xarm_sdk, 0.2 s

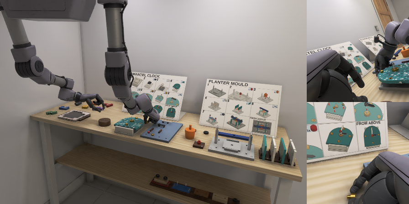R 427 -296 14, 34 36 -87, 62 -78 -8, 3, tips 14 31 125, 21 53 125, 5 44 64, -12 41 57, -27 39 53. L 380 -18 95, 1 -65 -76, -43 69 -59, 6, tips 15 -32 124, 22 -61 125, 5 -44 74, -11 -40 66, -27 -38 59. Base. Camera -801 -504 511, 95 14 -28, 15 -99 2
right.set_servo_cartesian([427.4, -296.0, 14.4, -174.4, -29.4, 35.7])
right.set_gripper_position(23)
right.move_thumb(14.0, 30.6, 124.9)
right.move_index(20.9, 52.8, 125.4)
right.move_middle(5.0, 43.7, 64.4)
right.move_ring(-11.6, 40.8, 57.2)
right.move_little(-27.4, 38.6, 52.9)
left.set_servo_cartesian([379.6, -17.6, 94.9, -142.4, -15.9, -159.7])
left.set_gripper_position(50)
left.move_thumb(14.9, -31.6, 124.3)
left.move_index(21.7, -60.9, 125.0)
left.move_middle(5.0, -43.7, 73.9)
left.move_ring(-11.3, -40.5, 65.9)
left.move_little(-27.1, -38.1, 59.2)
base.move(0.0, 0.0, 0.0)

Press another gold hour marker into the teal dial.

right.set_servo_cartesian([427.3, -296.9, 17.5, -174.8, -29.4, 35.9])
right.set_gripper_position(0)
right.move_thumb(16.6, 39.5, 122.5)
right.move_index(20.9, 45.7, 122.9)
right.move_middle(5.0, 44.7, 62.8)
right.move_ring(-11.6, 41.8, 56.8)
right.move_little(-27.2, 39.0, 52.0)
left.set_servo_cartesian([379.5, -17.9, 95.0, -142.4, -15.9, -159.7])
left.set_gripper_position(47)
left.move_thumb(14.9, -31.9, 124.2)
left.move_index(21.8, -60.9, 125.0)
left.move_middle(5.0, -43.8, 73.8)
left.move_ring(-11.4, -40.5, 66.0)
left.move_little(-27.2, -38.0, 58.4)
base.move(-0.3, 0.0, 0.0)
